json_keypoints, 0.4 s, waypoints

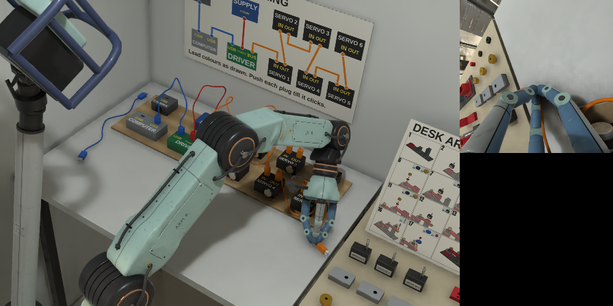R 420 -238 19, -59 -26 -76, 69 32 -65, 0, tips 0 -4 148, 5 5 149, -7 4 149. Base. Camera -607 -607 1152, 66 40 -64, 56 -83 5
{"arm": {"points": [490.8, -206.4, 110.8, 412.7, -241.1, 26.0, 426.4, -234.7, 13.0], "thumb": [0.0, -4.3, 147.8], "index": [4.7, 5.1, 149.5], "middle": [-6.6, 4.1, 148.9]}, "base": [0.0, 0.0, 0.000]}

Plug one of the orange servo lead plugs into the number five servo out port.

{"arm": {"points": [490.8, -206.6, 110.5, 403.8, -245.4, 34.1, 435.3, -230.6, 4.4], "thumb": [0.0, -20.3, 147.2], "index": [19.7, 10.8, 146.2], "middle": [-19.6, 11.8, 146.7]}, "base": [-0.2, 0.3, 0.000]}
